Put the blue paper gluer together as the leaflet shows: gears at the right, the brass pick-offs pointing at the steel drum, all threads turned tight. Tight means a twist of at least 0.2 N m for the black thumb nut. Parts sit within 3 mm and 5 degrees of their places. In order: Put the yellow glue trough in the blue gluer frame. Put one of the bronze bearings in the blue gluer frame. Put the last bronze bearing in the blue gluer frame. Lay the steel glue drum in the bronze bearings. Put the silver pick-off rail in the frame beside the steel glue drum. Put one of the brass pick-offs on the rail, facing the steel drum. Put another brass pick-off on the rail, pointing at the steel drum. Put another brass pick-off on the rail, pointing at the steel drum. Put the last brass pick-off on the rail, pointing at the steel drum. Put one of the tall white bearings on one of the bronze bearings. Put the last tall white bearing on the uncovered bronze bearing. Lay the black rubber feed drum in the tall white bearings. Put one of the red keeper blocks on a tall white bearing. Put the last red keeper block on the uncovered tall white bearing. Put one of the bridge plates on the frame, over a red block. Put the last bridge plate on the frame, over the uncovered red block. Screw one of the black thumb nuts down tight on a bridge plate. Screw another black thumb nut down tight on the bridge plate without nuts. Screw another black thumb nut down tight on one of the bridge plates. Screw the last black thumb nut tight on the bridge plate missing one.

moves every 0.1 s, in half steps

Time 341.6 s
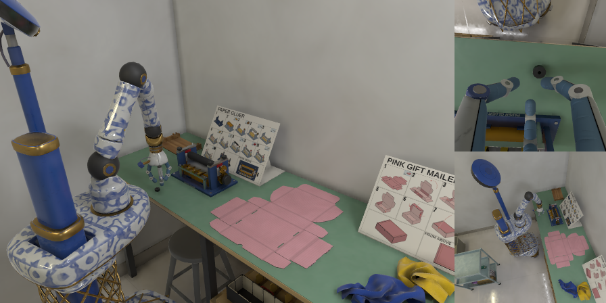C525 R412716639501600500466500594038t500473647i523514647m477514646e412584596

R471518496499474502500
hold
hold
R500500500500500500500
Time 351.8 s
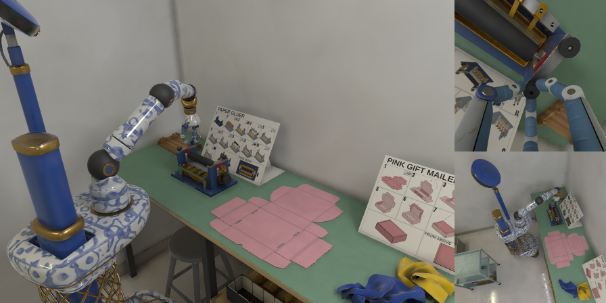C525 R449691689499600499424500565019t500484646i516509647m485510646e431609613

R502498501498614499500
R502498501501614498500i484494492m511492494e485490504
R502498501501616498500
R502498501500614500500
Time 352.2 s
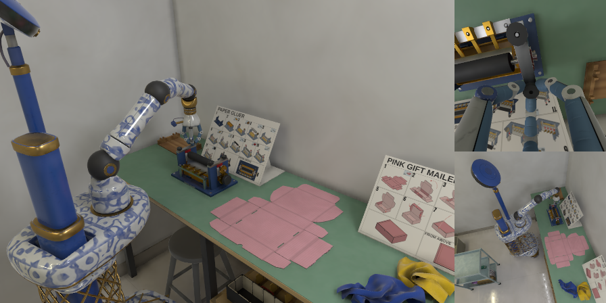C525 R449691689499600500509500600019t500483646i517508647m486509645e427606614

R502498501500614500500
R502498501498614499500t501510495i483495492m510494495
R502498501498616499500
R502498501501614498500
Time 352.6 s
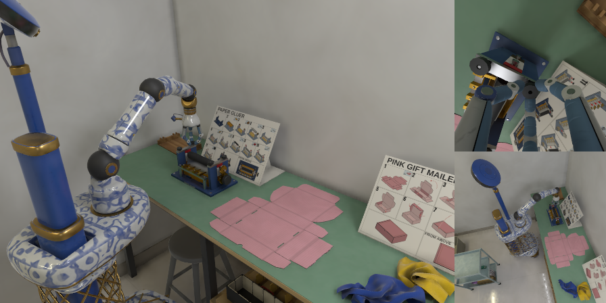C525 R449691689499600500581501558019t500482646i516508646m485508646e422604617

R502496501501614498500
R502496501501614498500e480490508
R503498500498614499500t501511495i485495493m512495494
R503498500500616500500
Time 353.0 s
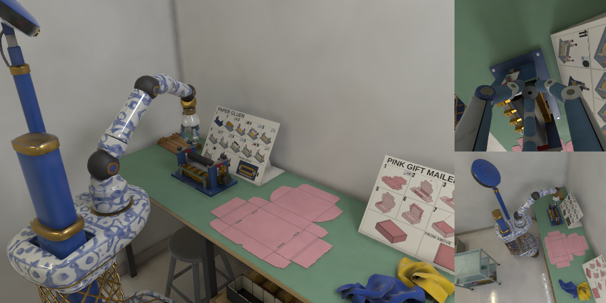C525 R448691689500600502599500488019t500482646i515508646m483508646e417602618

R502496501501616498500
R503496500500614497500
R503496500498614499500
R503496500500614500500t501511495i487494493m514495493
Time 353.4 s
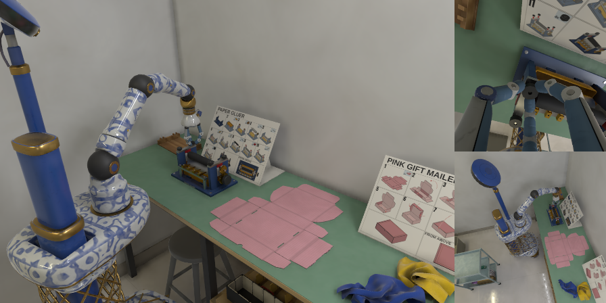C525 R449691689501600501546500411020t500483646i514509646m483509646e411601621

R503496500501614498500e482502512
R503496500500616497500
R503496500498608499500e472506519
R503496500500566500500
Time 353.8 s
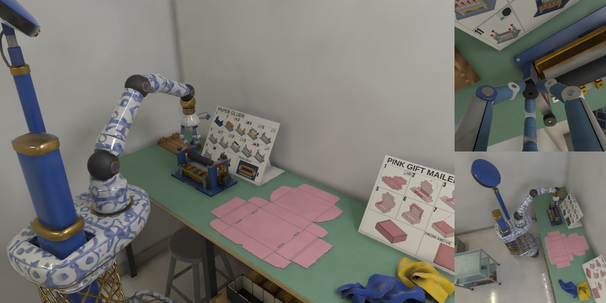C525 R449691689502600500465501406019t500484646i514509646m483510646e406602624

R503496500500524500500t501509496i487492493m514493493
hold
hold
R500500500500500500500
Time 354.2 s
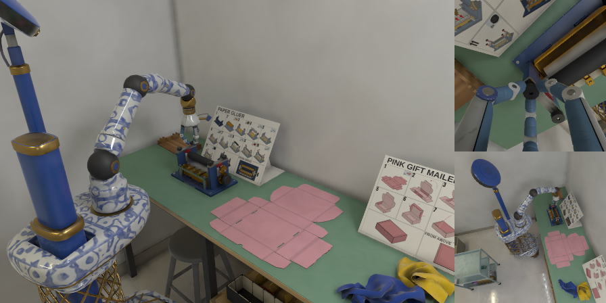C525 R449691689501600500455501411019t500484646i515510647m483510646e406602625

hold
hold
hold
R500500500500500500500
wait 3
R500498500500498500500m513493494
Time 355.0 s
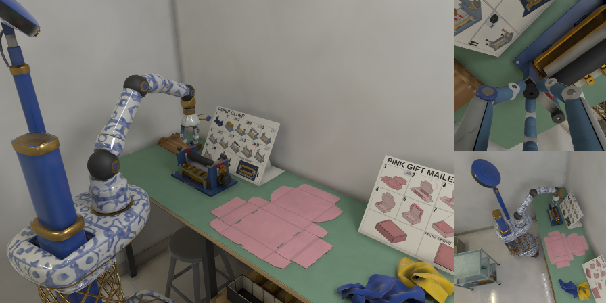C525 R449691689501600500454500411019t500484646i515509647m484510646e405603625

R503496500500486500500t500504498i493496497m506497497
R503496500500474500500t500499500i499500500m500501500
R503496500500456500500i501500500m500501500
R501496498500438500500t500498500i502500500m500501500
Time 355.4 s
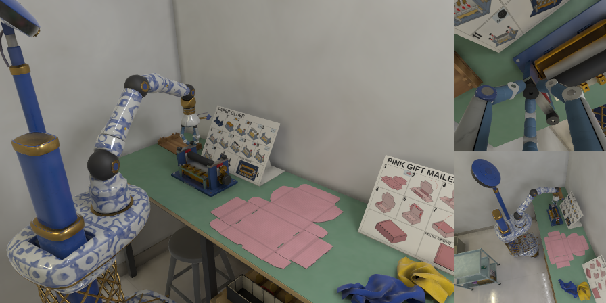C525 R449691689501600500472500404023t500483646i516511647m481511647e407602625

R501498498500416500500t500498500i503500500m500501500
R500500500500398503500t500497500i503501500m498501499
R500500500500388503500t500497500i503501500m498502499
R500500500499386502500
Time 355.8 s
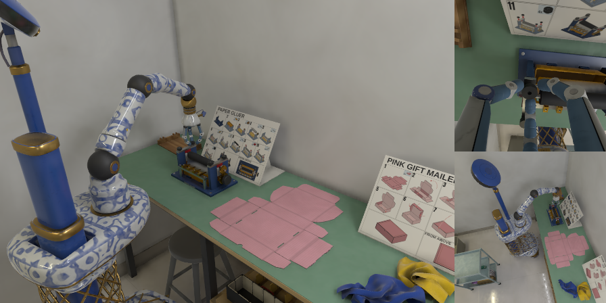C525 R449691689500600500542500409028t500479646i519511647m480512646e411602622

R498500499500388500500t500498500i502501500m499501500
R500500500500388500500t500498500m500499500
R500498500499388502500
R500500500499388502500m500499501
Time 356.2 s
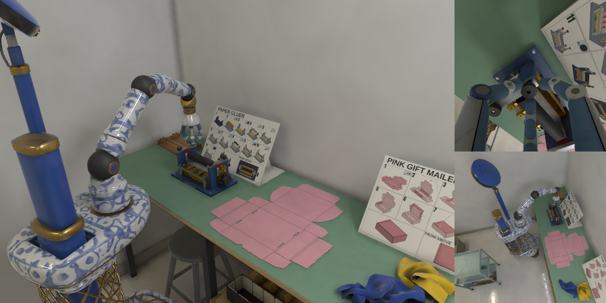C525 R449691689501600500592499461031t500477646i520512647m479512646e415602620

R500500500499388502500e528504485
R500498500500388500500t500499500
R500498500502388501500
R498500499500388503500
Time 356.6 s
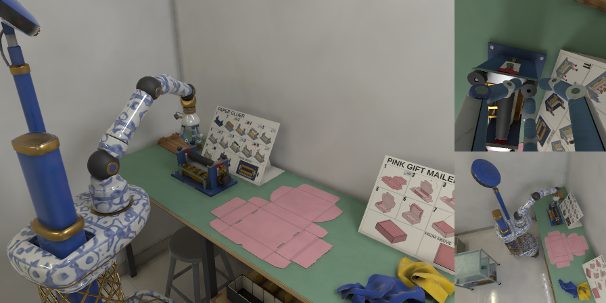C525 R449691689501600500585499552032t500476646i521512647m479512647e420603618

R501500498499388502500
R500500500500386500500
R500500500500386500500
R500500500500388500500
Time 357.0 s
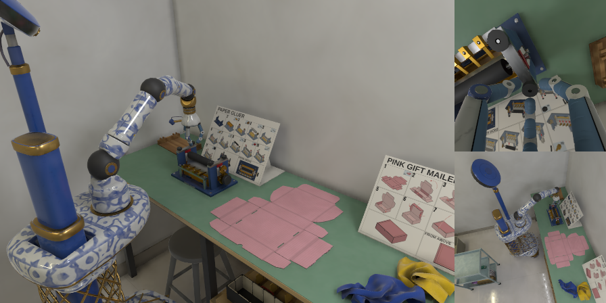C525 R449691689501600500517500599032t500476646i521512647m479512647e424604616

R500500500502388501500e527512487
R498500499500388503500
R500500500499388502500
R500500500500388500500
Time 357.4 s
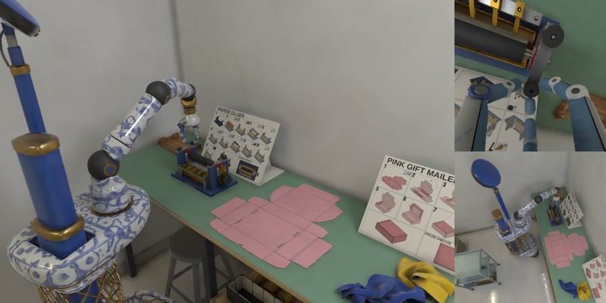C525 R449691689500600500447500585032t500476646i521512647m479512647e429607613

R500500500500388500500
R498498499500386500500
R500500500502388501500e525516489
R500502500502388501500
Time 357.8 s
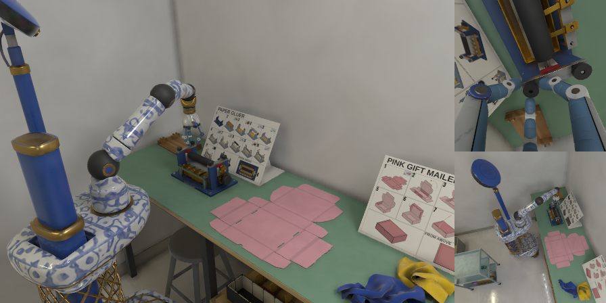C525 R449691689500600500400500506032t500476646i521512647m479512647e434610612

R500500500500388500500
R500500500500388500500
R500500500502386501500
R500500500502394501500e520520492
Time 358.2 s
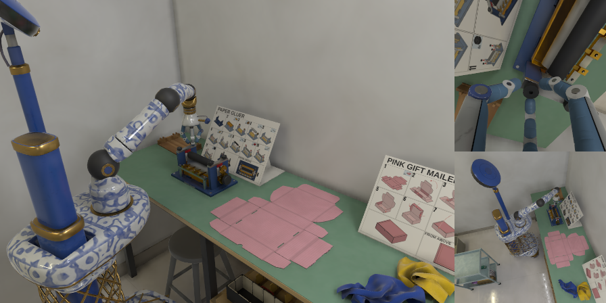C525 R449691689500600500422500438032t500476646i521512647m479512647e438614610

R498498499500434500500
R500500500500476500500
hold
hold
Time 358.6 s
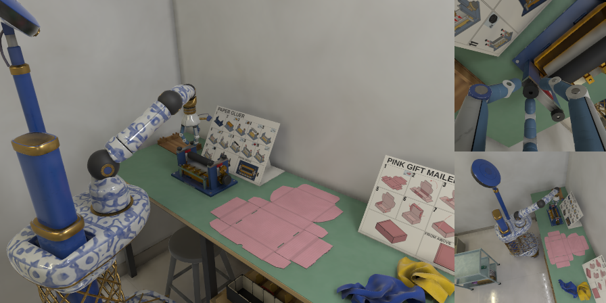C525 R449691689500600500453500412032t500476646i521512647m479512647e440615610

R498500499500510500500t500502501i497498500m503498500
R498498499500520500500t500504501i495497500m505497500
R500498500500530500500t500504500
R503500500498544499500t500506500i495497500m505497500
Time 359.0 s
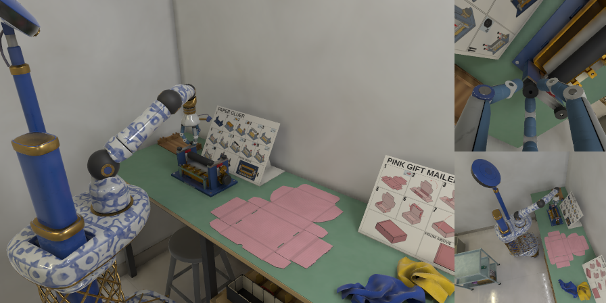C525 R449691689500600500441500419024t500479647i517510647m483510647e439615610

R500500500498572499500t500506500i495497500m501499500
R500500500500600500500t500505500i499499499m501499499
R500500500500612500500t500502499i496499498m504497498
R500500500498614499500t500505497i490496495m509494496e484486506
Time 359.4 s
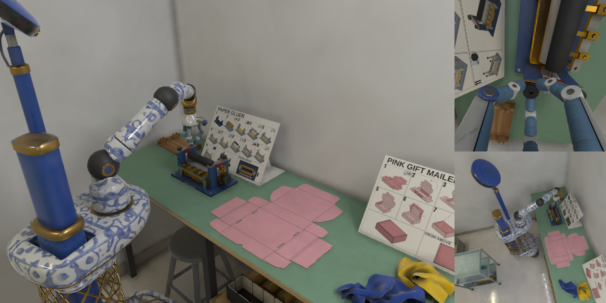C525 R449691689500600500404500473021t500483647i517508647m483511647e435611611

R499498502498616499500t500509495i485493493m514491493
R500498500500616500500t500511495i482492491m516490492
R500498500501614498500
R502498501498614499500i482494491m514490492
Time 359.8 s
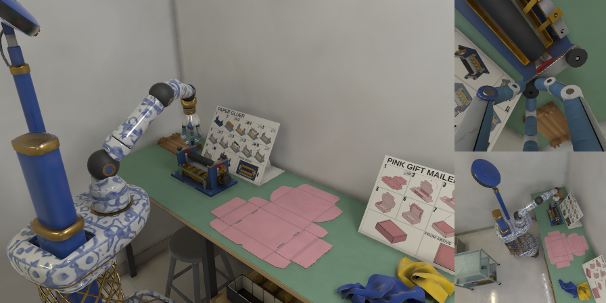C525 R449691689500600500417500555019t500484646i517507647m485510647e431608612

R502498501498614499500
R500498503500616500500e481490509
R502498501501616498500
R503498502500616500500
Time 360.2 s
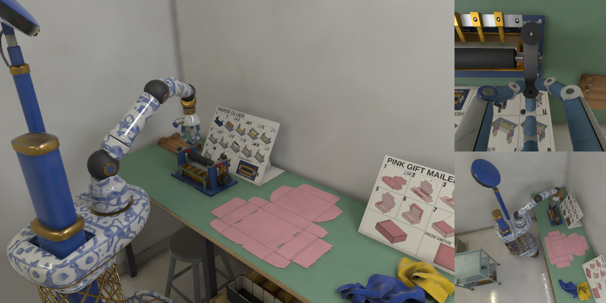C525 R448691689500600500477500597019t500484647i516507647m485510647e427605614

R503498502500614500500t500511495i481496492
R503498502500614497500
R504498501500614497500
R504498501500616500500e483496507
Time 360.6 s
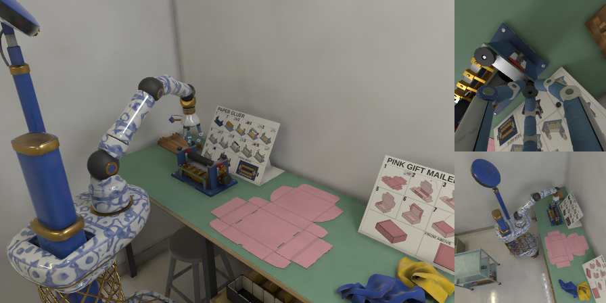C525 R448691689500600500558500581019t500483647i516507647m485509647e421603617

R504498501500616500500
R504498501500614497500
R506498499500614497500
R504498498500616500500
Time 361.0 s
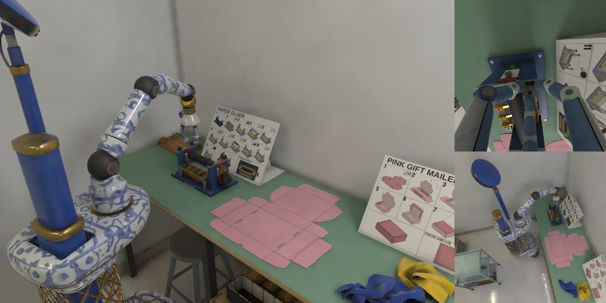C525 R448691689500600500600500499019t500483647i515507647m484508647e417602619

R504498498500616500500
R504498498500614497500
R503498500500614497500e481498509
R501498498498616499500t500512494i485495492m517493492
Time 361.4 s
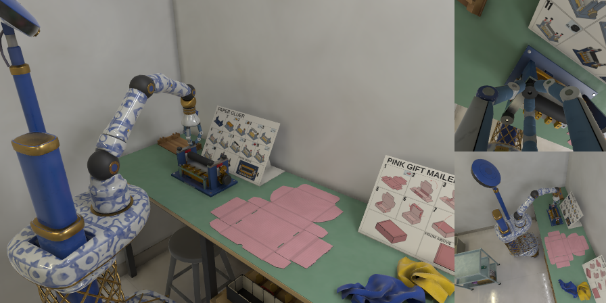C525 R449691689500600500564500423019t500483647i514508647m483508647e412602622

R502498497500616500500
R501496498500614500500
R501496498498614499500
R501498498498608499500
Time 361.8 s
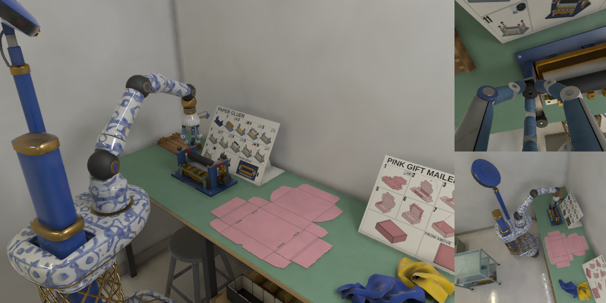C525 R449691689500600500484500401019t500484646i514508647m483509647e407602624

R500496500501566498500
R500496500501524498500
R500496500500504500500t500508496i486495493m515493493
Rt500507497i488496494m513494494
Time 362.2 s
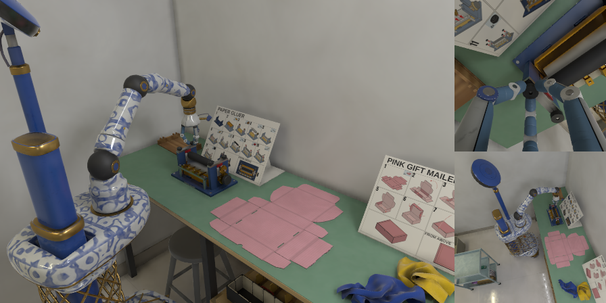C525 R449691689500600500455500411019t500484646i515508647m483510647e406603625

R500496500500498500500t500505498i491497496m510495496
R500496500500488500500t500502499i497499499m503498499
R500498500500476500500t500500499i500500499m499500500
R501498498500458500500t500499500i501500500m499501500
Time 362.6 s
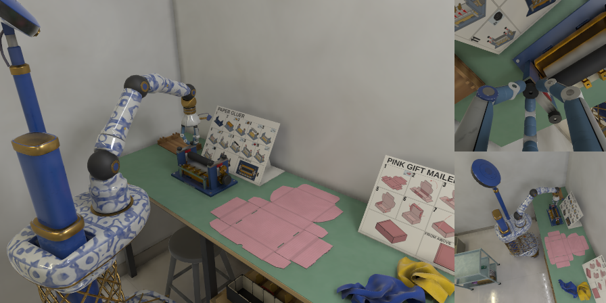C525 R449691689500600500463500407021t500483646i515510647m482510648e406603625

R501498498500438500500t500498500i501500500m499501500
R498500499500414500500t500498500i502501500m499502499
R498500499500398500500t500495500i506503500m497503499
R500500500500390500500t500494500
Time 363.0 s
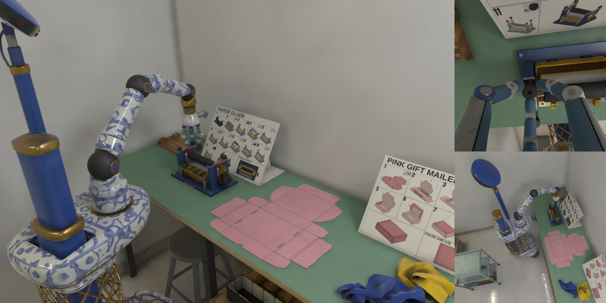C525 R449691689500600500512500401025t500481647i517510647m480511648e409602623

R500500500500388500500t500496500i504502500m499501499
R501500498500386500500
R501500498499386502500m501499500
R500502500499388502500
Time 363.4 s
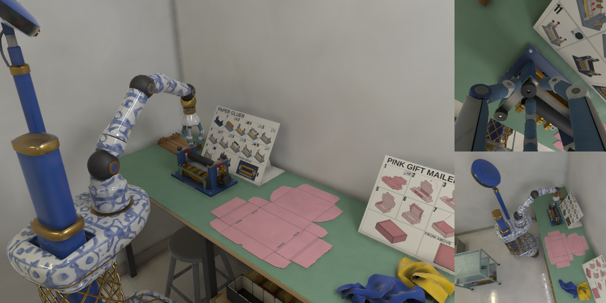C525 R449691689501600500588499452033t500476647i521512647m479513647e413602621

R500502500502388501500i499500499m500499500
R500500500502388501500
R500498500500388500500
R500500500499388502500
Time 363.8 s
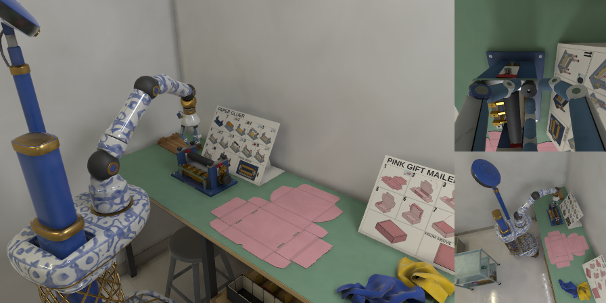C525 R449691689501600500594499533032t500476647i520512646m479512647e418602619

R498500499499388502500
R501500498500388500500e528506485
R500500500500388500500
R500500500502388501500
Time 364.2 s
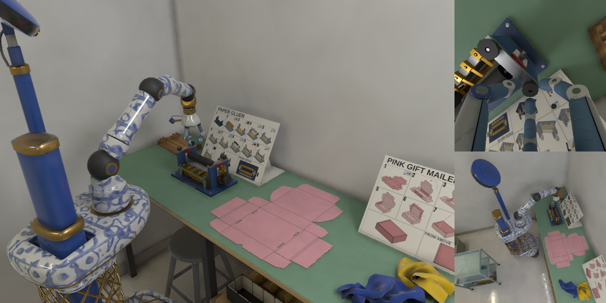C525 R449691689501600500538500592032t500476647i520512646m479512647e423604616

R500500500502388501500
R501498498500388500500
R500500500500388500500
R499500502499388502500
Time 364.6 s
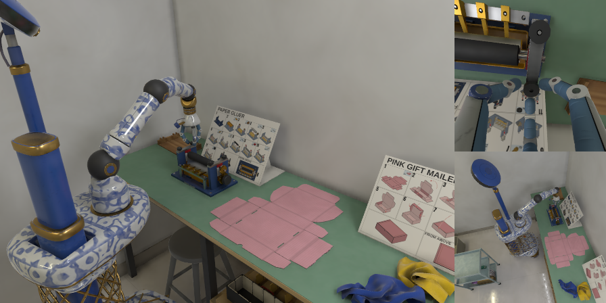C525 R449691689500600501457500590032t500476647i520512646m479512647e427606614

R500500500500386500500
R498500499500388500500
R498500499500388500500e525516489
R500498500500388500500
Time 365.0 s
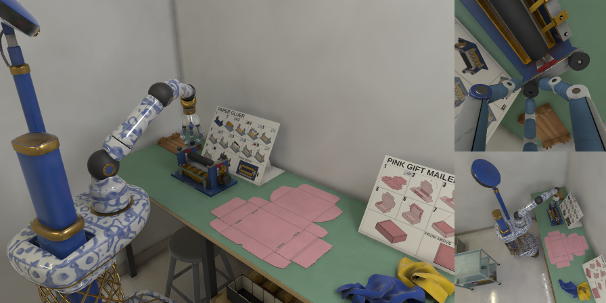C525 R449691689500600500404500528032t500476647i520512646m479512647e432609612

R501500498500388500500
R500500500502388501500
R500500500502388501500
R500500500500386500500
